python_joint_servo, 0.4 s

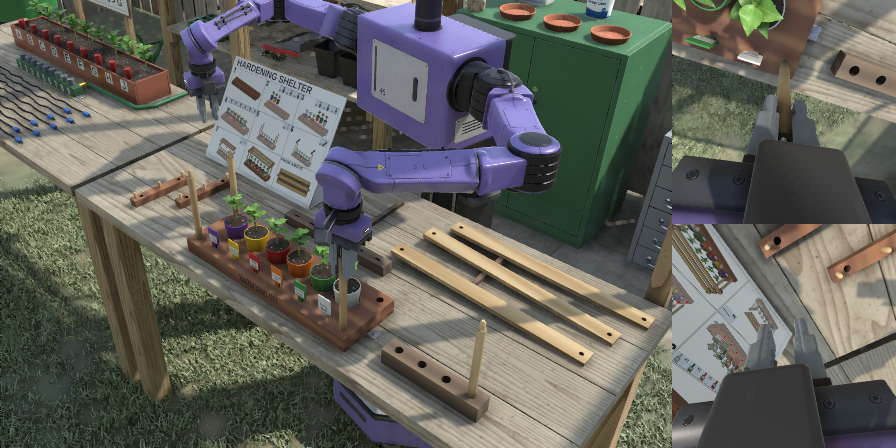R joints 116 83 65 112 -52 -109 -17, 439 -400 184, 0 0 -100, 98 -17 0, 22. L joints 95 61 87 94 -51 -111 -91, 533 334 192, 0 0 -100, -34 94 0, 15. Torso joints 814. Base. Camera 1118 1136 1008, -47 -66 -58, -81 58 -1
right.servo_j([2.025, 1.455, 1.128, 1.952, -0.906, -1.898, -0.301])
right.gripper.move(0.022)
left.servo_j([1.659, 1.072, 1.518, 1.634, -0.895, -1.945, -1.595])
left.gripper.move(0.015)
torso.move(0.814)
base.move(0.000, 0.000, 0.000)

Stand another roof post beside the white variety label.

right.servo_j([2.025, 1.455, 1.128, 1.952, -0.907, -1.897, -0.301])
left.servo_j([1.634, 1.071, 1.513, 1.635, -0.928, -1.907, -1.614])
left.gripper.move(0.008)
